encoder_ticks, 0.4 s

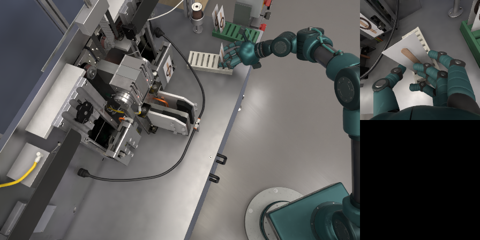R joints 11 45 85 -46 15 79, 765 97 64, 47 62 -62, 56 -76 -34, 21, tips 0 -42 144, 35 25 147, 12 -7 135, -12 1 142, -35 -17 119. Camera 227 425 1035, 35 -4 -94, -37 -92 -10
2170,2556,3019,1519,2216,2949,21,0,-42,144,35,25,147,12,-7,135,-12,1,142,-35,-17,119

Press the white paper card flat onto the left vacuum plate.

2169,2550,3012,1517,2225,2960,20,0,-42,144,35,24,147,12,-7,135,-12,1,142,-35,-17,120
